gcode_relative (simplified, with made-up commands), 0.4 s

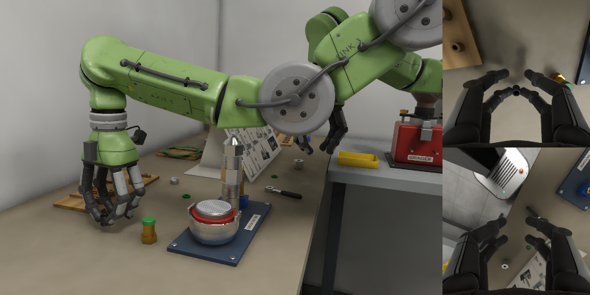R 261 -66 120, 0 0 -100, 71 71 0, 31, tips 18 -23 146, 18 24 147, -18 24 147, -18 -24 147. L 476 330 32, 0 0 -100, -99 -15 0, 25, tips 19 21 147, 18 -20 147, -18 -13 146, -18 14 147. Base. Camera -9 682 287, 57 -79 -22, -81 -59 3

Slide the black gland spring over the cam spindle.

T1 G91 G1 X0.0 Y0.0 Z0.0 A0.0 B0.0 C0.0 S31.3
T2 G91 G1 X0.1 Y0.1 Z5.6
